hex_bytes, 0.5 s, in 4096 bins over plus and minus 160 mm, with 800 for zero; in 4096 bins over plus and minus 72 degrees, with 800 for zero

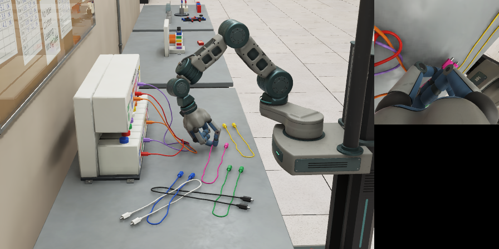R 83 771 1735, 46 89 1, 85 -44 -28, 0, tips 0 5 148, -23 0 94, 0 20 155, 16 0 122. Base. Camera 789, 0 37 93, 100 1 0

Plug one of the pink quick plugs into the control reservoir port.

8A986C67796B75991EFFF80084A7E9800800800800800800800800800800800800
